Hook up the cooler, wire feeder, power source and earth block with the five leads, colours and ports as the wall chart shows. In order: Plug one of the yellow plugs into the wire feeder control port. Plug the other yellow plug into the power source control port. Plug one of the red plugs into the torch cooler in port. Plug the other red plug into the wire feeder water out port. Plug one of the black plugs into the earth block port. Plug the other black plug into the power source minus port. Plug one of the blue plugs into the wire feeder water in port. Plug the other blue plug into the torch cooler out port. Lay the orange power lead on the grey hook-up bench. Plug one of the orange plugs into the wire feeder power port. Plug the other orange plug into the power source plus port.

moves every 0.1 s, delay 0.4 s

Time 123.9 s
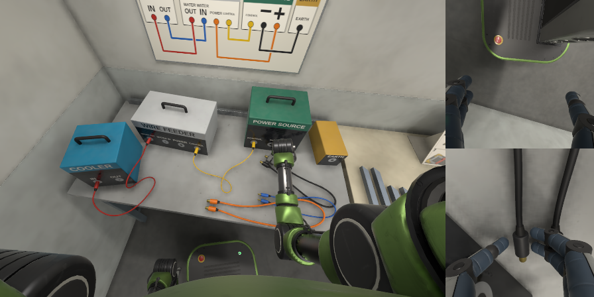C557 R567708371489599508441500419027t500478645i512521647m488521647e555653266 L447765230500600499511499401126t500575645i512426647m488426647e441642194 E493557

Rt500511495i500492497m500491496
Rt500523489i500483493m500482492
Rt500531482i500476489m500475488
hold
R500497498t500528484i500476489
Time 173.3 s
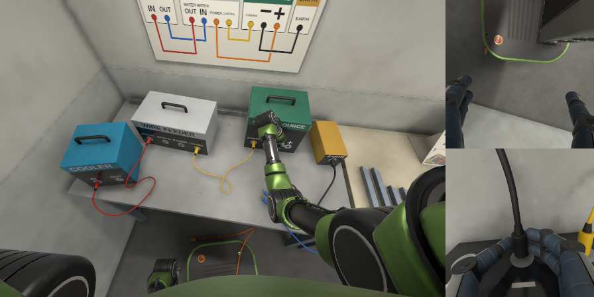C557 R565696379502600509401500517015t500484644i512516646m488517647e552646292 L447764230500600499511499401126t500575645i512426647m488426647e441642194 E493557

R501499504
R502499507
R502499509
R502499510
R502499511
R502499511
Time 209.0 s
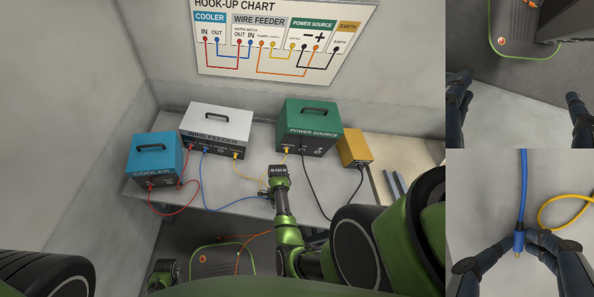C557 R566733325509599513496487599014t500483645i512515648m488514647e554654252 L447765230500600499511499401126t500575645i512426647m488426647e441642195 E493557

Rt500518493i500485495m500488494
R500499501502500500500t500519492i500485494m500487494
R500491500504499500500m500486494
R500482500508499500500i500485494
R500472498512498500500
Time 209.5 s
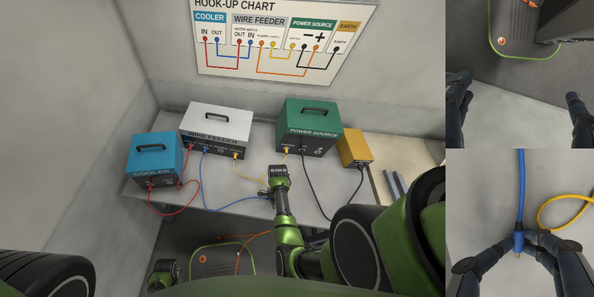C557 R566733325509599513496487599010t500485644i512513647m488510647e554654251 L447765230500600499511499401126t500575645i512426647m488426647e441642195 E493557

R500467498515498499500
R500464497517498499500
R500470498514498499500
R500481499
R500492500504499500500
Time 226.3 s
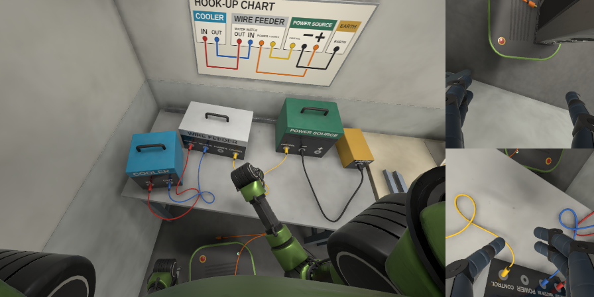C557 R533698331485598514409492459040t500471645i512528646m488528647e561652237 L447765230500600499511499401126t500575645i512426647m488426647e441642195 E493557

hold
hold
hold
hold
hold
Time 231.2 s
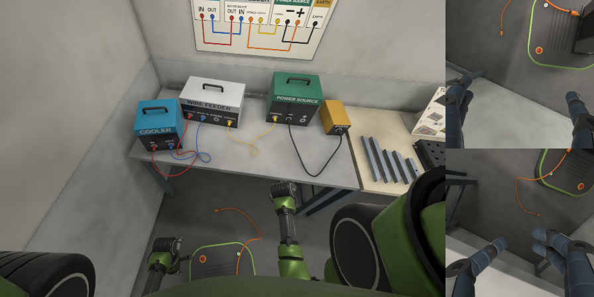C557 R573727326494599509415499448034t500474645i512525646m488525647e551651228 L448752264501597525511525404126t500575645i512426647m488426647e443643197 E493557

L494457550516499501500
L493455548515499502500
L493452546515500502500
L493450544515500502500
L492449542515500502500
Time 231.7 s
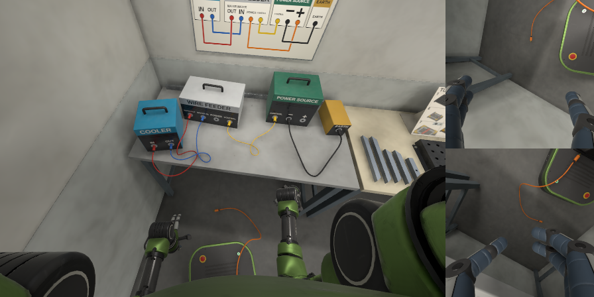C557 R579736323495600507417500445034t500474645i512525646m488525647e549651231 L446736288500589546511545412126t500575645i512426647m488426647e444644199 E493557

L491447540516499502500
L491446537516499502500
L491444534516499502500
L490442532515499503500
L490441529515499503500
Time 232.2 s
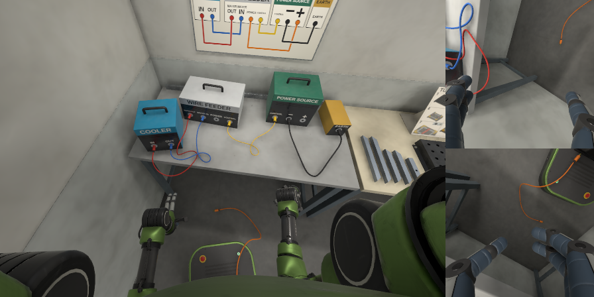C557 R579736323496600507417500445034t500474645i512525646m488525647e549651231 L443716308498577564510564423126t500575645i512426647m488426647e446646202 E493557

L490440527516499503500
L490439523516499503500
L489437521516499504500
L489438517515499504500
L490440514514499504500
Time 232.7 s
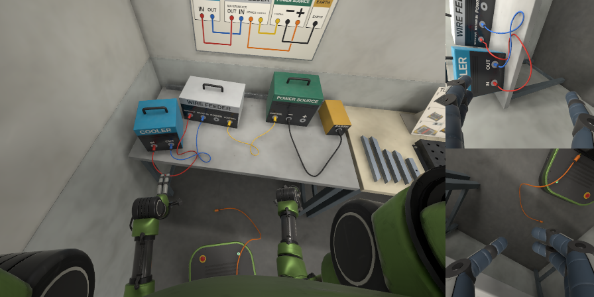C557 R579736323496600507416500445034t500474645i512525646m488525647e549651231 L439692324495561579509579440126t500575645i512426647m488426647e447647204 E493557

L491449510513499503500
L493459506510499502500
L496474503507499501500
hold
hold
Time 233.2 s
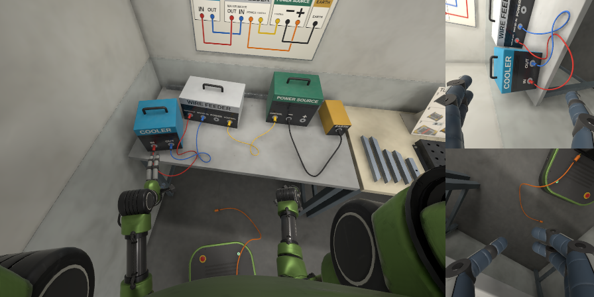C557 R579736323496600507416500445034t500474645i512525646m488525647e549651231 L435665333491542590505591458126t500575645i512426647m488426647e448648207 E493557

hold
hold
R500500500
R500503500e500503500 L500503499e500503500
R500507500e500507500 L500507499e500507500
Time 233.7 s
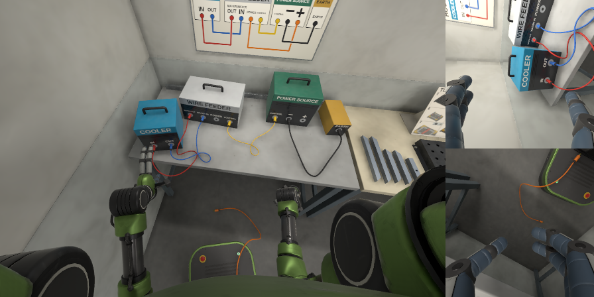C557 R579736323496600507416500445034t500474645i512525646m488525647e549651231 L433654335490533594504594467126t500575645i512426647m488426647e448648207 E493557

R500511499e500512500 L500511499e500512500
R500515499e500516500 L500515500e500517501
R500519499e500520500 L500519500e500521501
R500523500e500524500 L500524500e500524500
R500527500e500526501 L500528499e500525499
R500531500e500527502 L500531499e500526498
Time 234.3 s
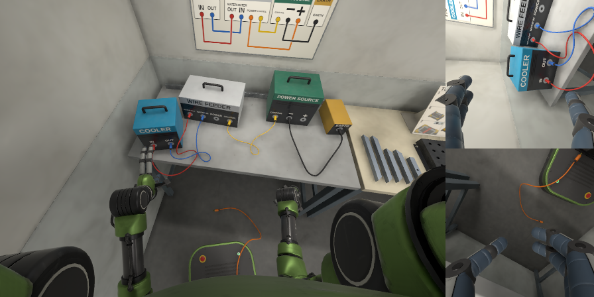C557 R579736323496600507417500445034t500474645i512525646m488525647e549651231 L433654335490533594504594467126t500575645i512426647m488426647e448648207 E493557

R500532499e500527502 L500532499e500526498
R500529499e500527501 L500529499e500526499
R500526499e500527500 L500527499e500526500
R500525500e500527500 L500525499e500527501
R500527500e500527501 L500527499e500527500
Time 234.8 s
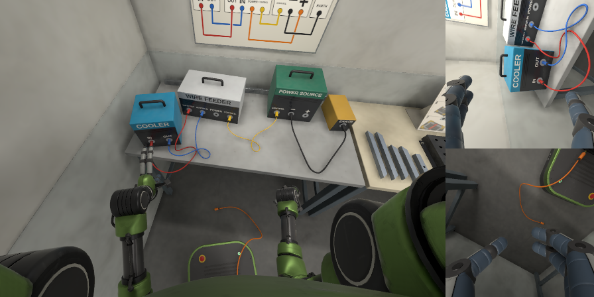C557 R579737323496600507417500445034t500474645i512525646m488525647e549650231 L433655335490533594504594467126t500575645i512426647m488426647e448647207 E493557

R500527500e500527500 L500526499e500527501
R500527499e500527500 L500527500e500527500
R500527499e500527500 L500527500e500527500
R500526499e500527500 L500526500e500527500
R500525500e500527500 L500525499e500527500
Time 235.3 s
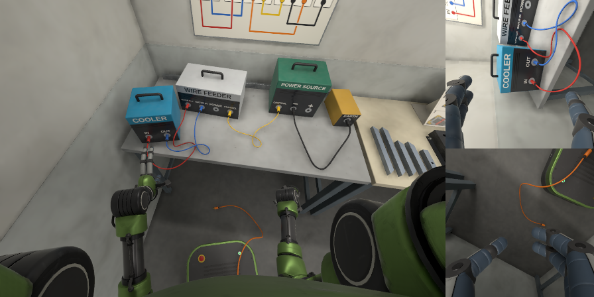C557 R579738324496600507416500445034t500474645i512525646m488525647e549650231 L433656335490533594504594467126t500575645i512426647m488426647e449646207 E493557

R500526500e500527500 L500526499e500527500
R500526500e500527500 L500526499e500527500
R500528499e500527501 L500528499e500527500
R500527500e500527500 L500527499e500527500
R500526499e500527500 L500526499e500527500
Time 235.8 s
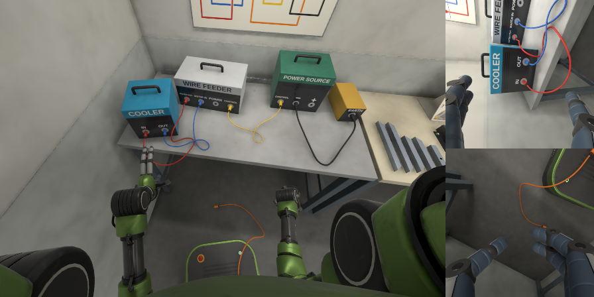C557 R580738323496600507416500445034t500474645i512525646m488525647e549650231 L433656335490533594504594467126t500575645i512426647m488426647e448646207 E493557

R500527500e500527500 L500527500e500527500
R500526499e500527500 L500526500e500527500
R500526500e500527500 L500526500e500527501
R500526500e500527500 L500526499e500527500
R500526500e500527500 L500526499e500527500
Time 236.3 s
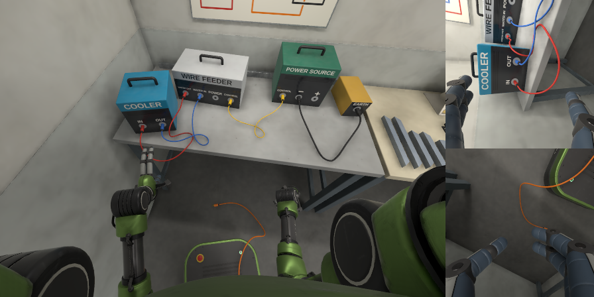C557 R579738323496600507416500445034t500474645i512525646m488525647e549651231 L433656335490533594504594467126t500575645i512426647m488426647e448648207 E493557

R500527499e500527500 L500527499e500527500
R500527499e500527500 L500527499e500527500
R500527499e500527500 L500527500e500527500
R500527500e500527500 L500527500e500527500
R500526500e500527500 L500526500e500527500
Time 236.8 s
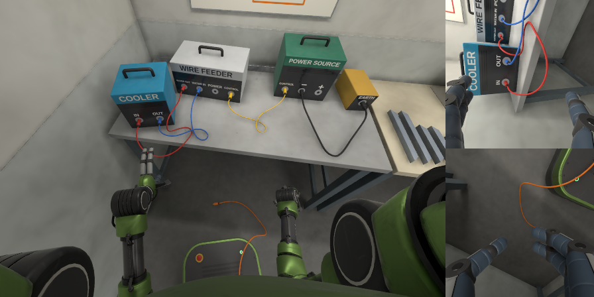C557 R580738324496600507416500445034t500474645i512525646m488525647e549650232 L433656335490533594504594467126t500575645i512426647m488426647e448646207 E493557

R500525500e500527500 L500525499e500527500
R500525500e500527500 L500526499e500527500
R500527499e500527500 L500527499e500527500
R500527499e500527500 L500527499e500527500
R500527499e500527500 L500527500e500527500
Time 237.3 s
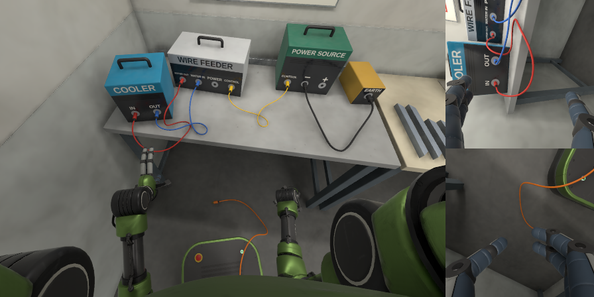C557 R580738324496600507416500445034t500474645i512525646m488525647e549651232 L433656335490533594504594467126t500575645i512426647m488426647e448648207 E493557

R500526500e500527500 L500526500e500527500
R500525500e500527500 L500525500e500527501
R500523500e500527499 L500523499e500527501
R500520500e500526498 L500520499e500528502
R500516499e500521498 L500516499e500522502
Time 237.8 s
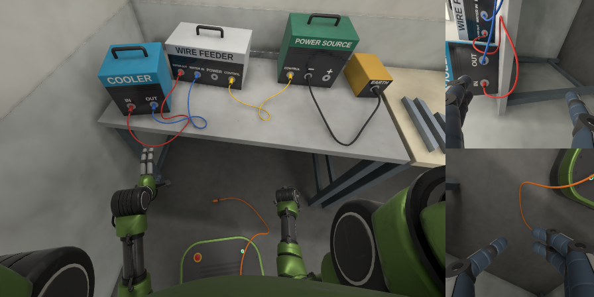C557 R580738323496600507416500445034t500474645i512525646m488525647e549651231 L433656335490533594504594467126t500575645i512426647m488426647e448648207 E493557

R500511500e500514499 L499511500e500515502
R500507500e500507500 L499507500e500508501
hold
hold
L500500499
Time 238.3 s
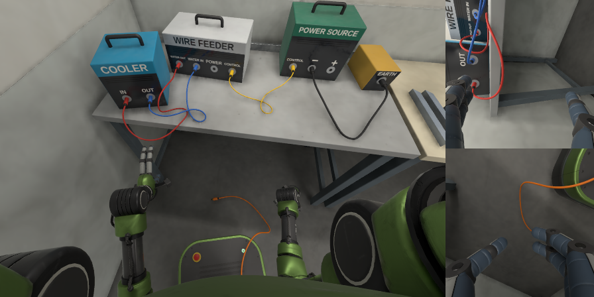C557 R580736323496600507417500445034t500474645i512525646m488525647e549651231 L433654335490533594504594467126t500575645i512426647m488426647e448648207 E493557

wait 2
R500501499 L500501500
R500503499e500503500 L500503500e499503500
R500507499e500507500 L500507500e499507500
R500511500e500512500 L500511499e499512500
R500515500e500516500 L500516499e500516500
R500519500e500521500 L500520499e500521500
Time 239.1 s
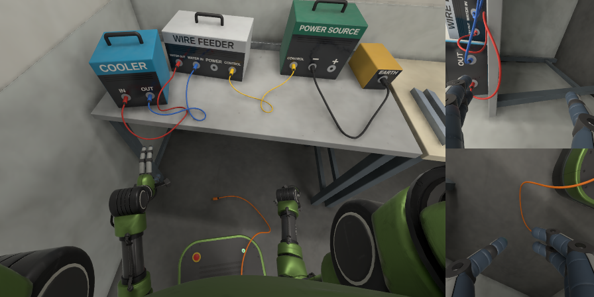C557 R580736324496600507416500445034t500474645i512525646m488525647e549651231 L433654335490533594504594467126t500575645i512426647m488426647e448648208 E493557

R500524500e500524500 L500524500e500525500
R500528500e500527501 L500528500e500526500
R500532500e501527502 L500531500e500526498
R500532500e501527502 L500532499e500525498
R500529500e500527501 L500529499e500526499
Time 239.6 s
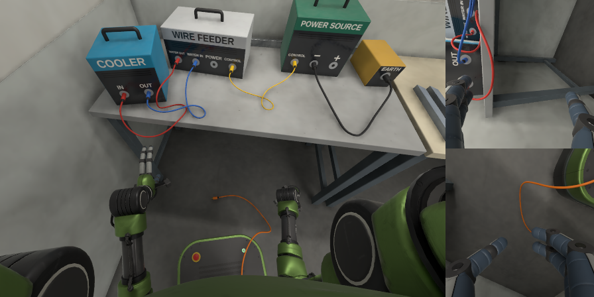C557 R580736324496600507416500445034t500474645i512525646m488525647e549652231 L433654335490533594504594467126t500575645i512426647m488426647e448649207 E493557

R500528499e500527500 L500528499e500527499
R500527499e500527500 L500527500e499527500
R500527499e500527500 L500527500e500527500
R500527500e500527500 L500527500e500527500
R500525500e500527500 L500526499e500527500
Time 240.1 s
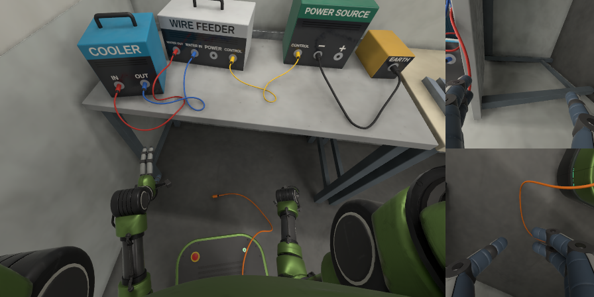C557 R580738324496600507417500445034t500474645i512525646m488525647e549653232 L433656335490533594504594467126t500575645i512426647m488426647e449649207 E493557

R500526500e500527500 L500526499e500527500
R500527500e500527500 L500527499e500527500
R500527500e500527500 L500527500e500527500
R500526500e500527500 L500526500e499527500
R500526500e500527500 L500527500e500527500
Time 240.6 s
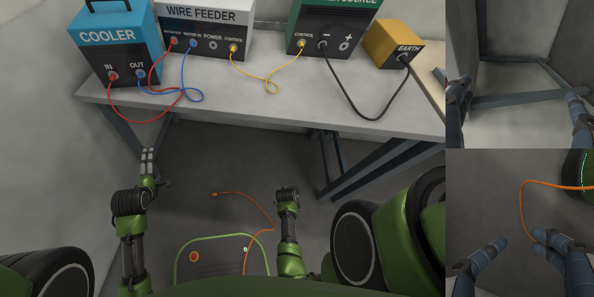C557 R580738324496600507416500445034t500474645i512525646m488525647e549652232 L433656335490533594504594467126t500575645i512426647m488426647e449649207 E493557

R500526499e500527500 L500526499e500527500
R500526499e500527500 L500526499e500527500
R500527500e500527500 L500527499e500527500
R500527500e500527500 L500527500e500527500
R500526500e500527500 L500526500e499527501
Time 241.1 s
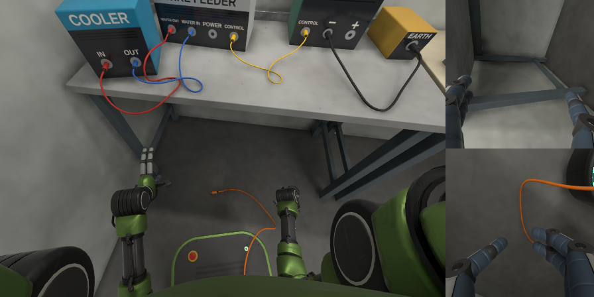C557 R580738324496600507416500445034t500474645i512525646m488525647e549653232 L433656335490533594504594467126t500575645i512426647m488426647e449649207 E493557

R500527500e500527500 L500526500e500527500
R500526500e500527500 L500526500e500527500
R500527500e500527500 L500527500e500527500
R500525500e500527500 L500526499e500527500
R500526500e500527500 L500526499e500527500
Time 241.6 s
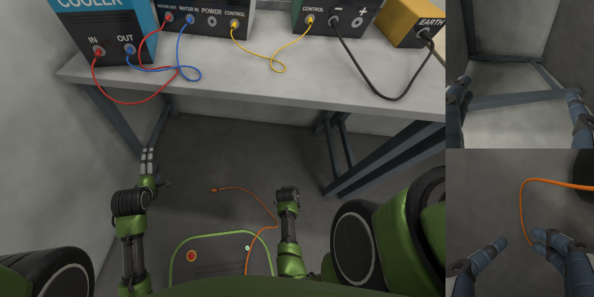C557 R580738323496600507417500445034t500474645i512525646m488525647e549651232 L433656335490533594504594467126t500575645i512426647m488426647e449648207 E493557

R500526500e500527500 L500526499e500527500
R500527499e500527500 L500527500e500527500
R500528500e500527500 L500528500e500527500
R500527500e500527500 L500527500e500527500
R500527500e500527500 L500527500e500527500
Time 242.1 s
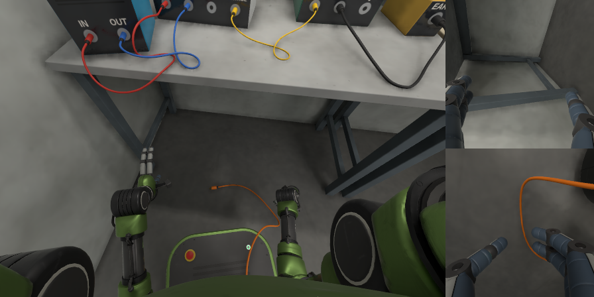C557 R580738324496600507416500445034t500474645i512525646m488525647e549651232 L433656335490533594504594467126t500575645i512426647m488426647e449648207 E493557

R500526500e500527500 L500526500e500527500
R500526500e500527500 L500526500e500527500
R500526500e500527500 L500526499e500527500
R500526500e500527500 L500526499e500527500
R500526500e500527499 L500526499e500527500
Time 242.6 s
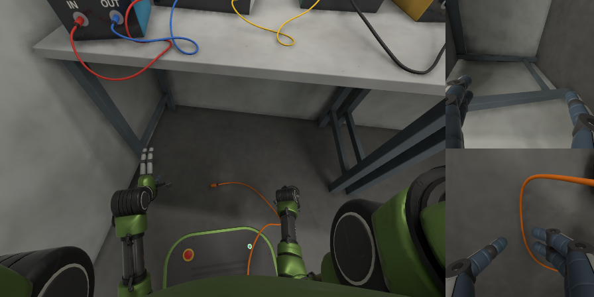C557 R580738324496600507417500445034t500474645i512525646m488525647e549652232 L433656335490533594504594467126t500575645i512426647m488426647e449649207 E493557

R500523499e500527499 L500523500e499528502
R500520499e500525498 L500520500e499527503
R500515500e500520498 L500515500e499522502
R500511500e500514499 L500511500e500514501
L500506500e500507500
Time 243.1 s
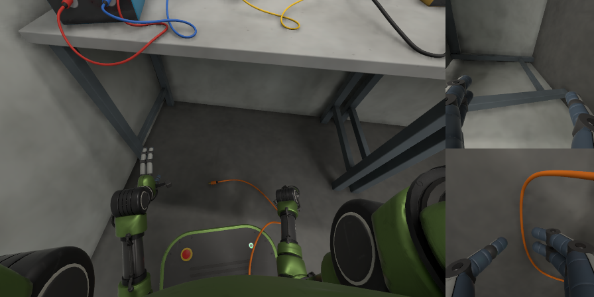C557 R580738324496600507416500445034t500474645i512525646m488525647e549651232 L433656335490533594504594467126t500575645i512426647m488426647e449648207 E493557

hold
hold
R500501500
hold
hold
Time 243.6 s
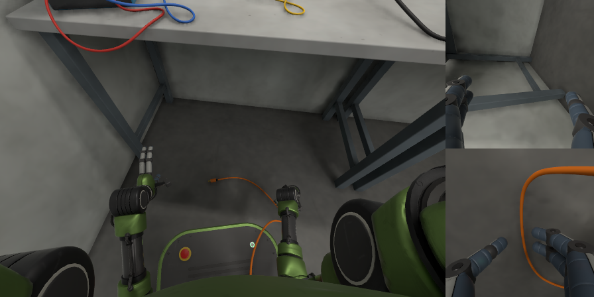C557 R580736323496600507417500445034t500474645i512525646m488525647e549651231 L433654335490533594504594467126t500575645i512426647m488426647e448648208 E493557

hold
R499512500500501500500
R498524499499502500500
R498535499499503499500
R498539499499503499500
R498540499499503499500
R498539500499503500500
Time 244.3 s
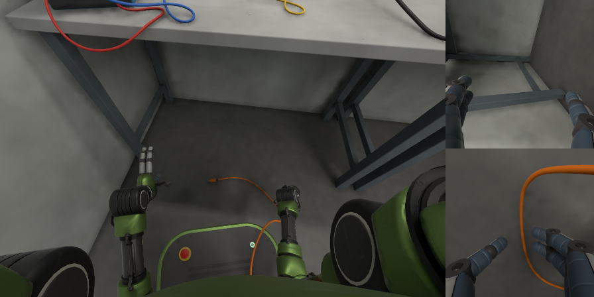C557 R579738323496600507416500445034t500474645i512525646m488525647e549651231 L433654335490533594504594467126t500575645i512426647m488426647e448648208 E493557

R499533500
R499525500
R500515499
hold
hold
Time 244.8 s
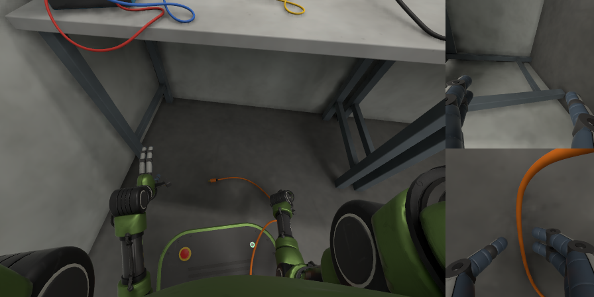C557 R579754323497600505414500449034t500474645i512525646m488525647e551653239 L433654335490533594504594467126t500575645i512426647m488426647e448648208 E493557

R500500500
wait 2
R500505500
R500510500500500499500
R500513500
R500512500
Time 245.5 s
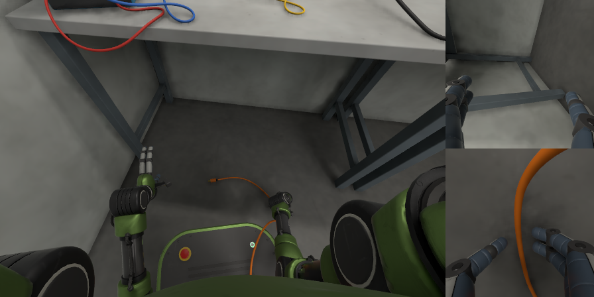C557 R579760323497600505414500450034t500474645i512525646m488525647e552653243 L433654335490533594504594467126t500575645i512426647m488426647e448648208 E493557

hold
R500509499t500503500i500497501m500495500
Rt500504500
hold
hold
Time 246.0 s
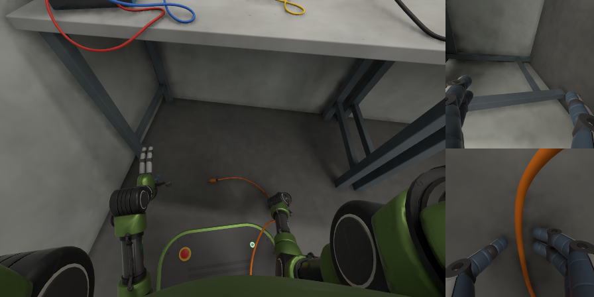C557 R579762324498600505414500450034t500475645i512526645m488525647e553654245 L433654335490533594504595468126t500575645i512426647m488426647e449648208 E493557

Rm500494500
hold
Rt500502499i500499500m500497499
Rt500508498i500495499m500492498
Rt500514496i500490498m500488497
R499509499t500515495i500489498m500487496
R499507499t500512496
R500500500t500507498i500489500m500494499
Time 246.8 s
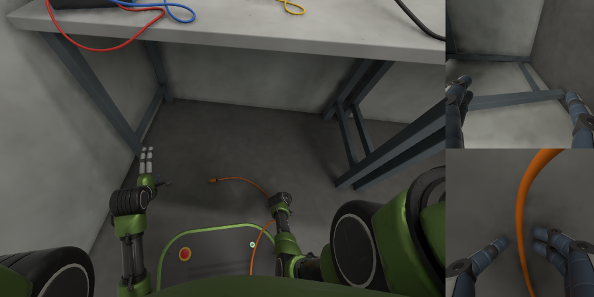C557 R579762324497600505414500450034t500475645i512526646m488525647e553654245 L433654335490533594504594468126t500575645i512426647m488426647e449648208 E493557

R501491500t500503500i500489500
R500480500t500502500i500489500
R499479499t500504499i500492499m500496499
Rm500495499
Rt500505499i500496499
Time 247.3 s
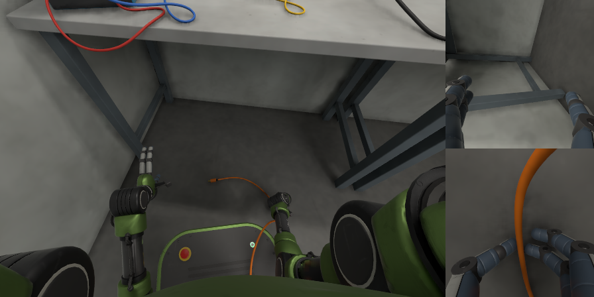C557 R578763323497600504413499450011t500490640i512524644m488513643e553654245 L433654335490533594504594467126t500575645i512426647m488426647e449648208 E493557

R500499500i500497500m500495499
Rt500505499i500497500m500494499
hold
Rt500506498i500497499m500493498
Rt500507498
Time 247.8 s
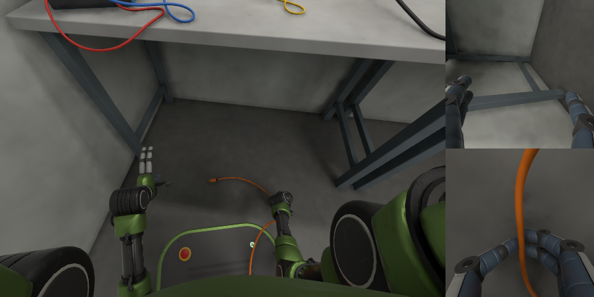C557 R578757323497600505414500450001t500492641i512511643m488510644e552653241 L433654335490533594504594467126t500575645i512426647m488426647e448648208 E493557

R499496499i500496499m500493498
R498487499m500492498
R497475498t500507497
R496463498i500495499m500491497
R494454497
R494448497t500508497
